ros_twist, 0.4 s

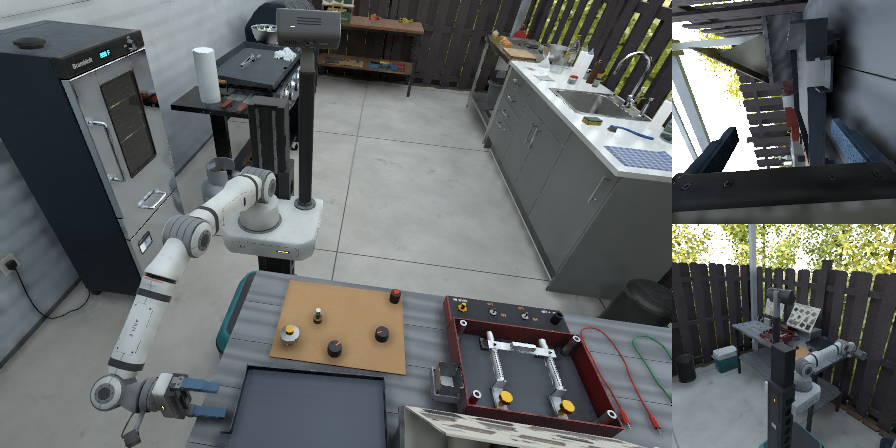R 764 105 928, -4 100 0, 0 0 -100, 110. Base. Camera 1093 345 1726, -78 -4 -63, -11 99 7

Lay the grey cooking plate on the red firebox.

twist: {linear: {x: -0.003, y: 0.083, z: -0.005}, angular: {x: 0.00, y: 0.00, z: 0.00}}
gripper: {position: 0.110}
cmd_vel: {linear: {x: 0.000, y: 0.000}, angular: {z: 0.000}}
